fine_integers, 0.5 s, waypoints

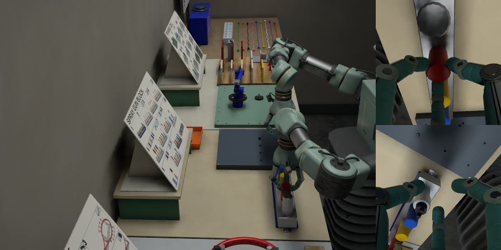R 392 -102 137, 0 0 -100, -100 10 0, 41, tips 0 -29 146, 25 14 147, -25 14 146. L 417 159 89, 0 0 -100, 93 36 0, 26, tips 0 21 146, 18 -11 146, -18 -12 146. Base. Camera 693 1539 1037, 2 -89 -46, -100 0 -5
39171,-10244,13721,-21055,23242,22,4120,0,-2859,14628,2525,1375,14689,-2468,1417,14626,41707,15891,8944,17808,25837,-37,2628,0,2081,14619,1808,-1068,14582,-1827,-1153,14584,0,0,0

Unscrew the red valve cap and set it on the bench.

39173,-10271,13683,-21052,23241,30,4140,0,-2790,14626,2490,1330,14682,-2410,1502,14618,41688,15853,9016,-2508,31284,-11,1129,0,425,13853,-51,25,13523,-8,64,13524,-16,8,-3
